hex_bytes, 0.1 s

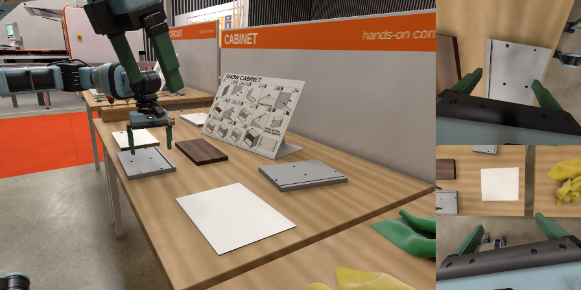R -96 44 423, 26 94 22, 65 0 -76, 110. L -213 311 851, 1 100 0, -92 1 -39, 106. Base. Camera 1139, 0 33 94, 100 -1 0

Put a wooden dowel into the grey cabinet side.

8008008008008008000008008008008008008000958598BB800
